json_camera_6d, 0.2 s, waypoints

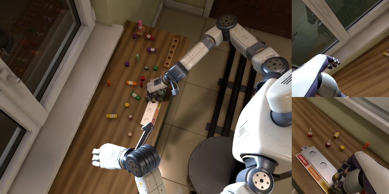R 41 9 1462, -2 59 81, -100 1 -3, 7, tips 15 32 124, 15 63 126, 6 45 63, -10 42 56, -22 42 51. L -102 205 972, -1 40 92, 94 30 -13, 96, tips 15 12 123, 21 -106 124, 4 -106 125, -13 -107 122, -28 -104 102. Base. Camera 2144, 1 -40 -92
{"right": {"position": [0.041, 0.009, 1.462], "rotation": [0.019, 0.810, -0.587, -1.000, 0.005, -0.025], "gripper": 0.007, "thumb": [0.015, 0.032, 0.124], "index": [0.015, 0.063, 0.126], "middle": [0.006, 0.045, 0.063], "ring": [-0.010, 0.042, 0.056], "little": [-0.022, 0.042, 0.051]}, "left": {"position": [-0.102, 0.205, 0.972], "rotation": [0.329, -0.864, 0.382, 0.944, 0.303, -0.128], "gripper": 0.096, "thumb": [0.015, 0.012, 0.123], "index": [0.021, -0.106, 0.124], "middle": [0.004, -0.106, 0.125], "ring": [-0.013, -0.107, 0.122], "little": [-0.028, -0.104, 0.102]}, "base": [0.000, 0.000, 0.000]}

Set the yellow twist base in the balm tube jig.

{"right": {"position": [0.041, 0.012, 1.471], "rotation": [0.018, 0.799, -0.602, -1.000, 0.008, -0.019], "gripper": 0.000, "thumb": [0.016, 0.047, 0.120], "index": [0.017, 0.049, 0.121], "middle": [0.006, 0.045, 0.063], "ring": [-0.011, 0.043, 0.056], "little": [-0.022, 0.042, 0.051]}, "left": {"position": [-0.103, 0.205, 0.972], "rotation": [0.329, -0.864, 0.382, 0.944, 0.303, -0.128], "gripper": 0.096, "thumb": [0.015, 0.012, 0.123], "index": [0.021, -0.106, 0.124], "middle": [0.004, -0.106, 0.125], "ring": [-0.013, -0.107, 0.122], "little": [-0.028, -0.104, 0.102]}, "base": [0.000, 0.000, 0.000]}
